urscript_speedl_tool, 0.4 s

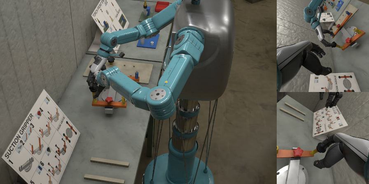R -191 1143 1491, 0 100 0, -65 0 -76, 57, tips 15 11 124, 24 83 125, 7 83 125. L -188 1045 1302, -42 91 6, 19 15 -97, 52, tips 16 -13 125, 24 -80 125, 6 -80 125. Base. Camera 2167, 1 63 78, 100 -1 0

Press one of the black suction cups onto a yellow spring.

speedl(in_tool([-0.001, -0.009, 0.031, 0.00, 0.00, 0.00]), a=5) # right
rq_move(104) # right
set_thumb([0.000, 0.000, 0.000]) # right
set_index([0.000, 0.000, 0.000]) # right
set_middle([0.000, 0.000, 0.000]) # right
speedl(in_tool([0.000, 0.000, 0.000, 0.00, 0.00, 0.00]), a=5) # left
rq_move(116) # left
set_thumb([0.000, 0.000, 0.000]) # left
set_index([0.000, 0.000, 0.000]) # left
set_middle([0.000, 0.000, 0.000]) # left
set_base([0.000, 0.000, 0.000])
